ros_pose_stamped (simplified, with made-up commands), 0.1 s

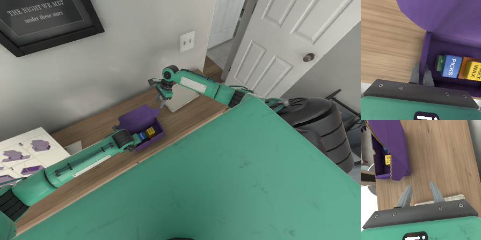R 590 -184 110, 0 47 -88, 100 2 1, 45. L 463 66 23, 23 0 -97, 2 -100 0, 9. Base. Camera 111 -36 767, 41 -26 -87, -53 -85 0
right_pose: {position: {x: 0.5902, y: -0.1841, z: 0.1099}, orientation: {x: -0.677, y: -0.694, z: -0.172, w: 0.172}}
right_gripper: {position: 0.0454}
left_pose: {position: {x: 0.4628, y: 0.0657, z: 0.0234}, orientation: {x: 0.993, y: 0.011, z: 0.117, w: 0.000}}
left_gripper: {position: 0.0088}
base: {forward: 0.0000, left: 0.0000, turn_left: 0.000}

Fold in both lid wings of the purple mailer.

right_pose: {position: {x: 0.5905, y: -0.1841, z: 0.1099}, orientation: {x: -0.677, y: -0.694, z: -0.172, w: 0.172}}
left_pose: {position: {x: 0.4626, y: 0.0664, z: 0.0199}, orientation: {x: 0.993, y: 0.011, z: 0.118, w: 0.000}}
left_gripper: {position: 0.0000}
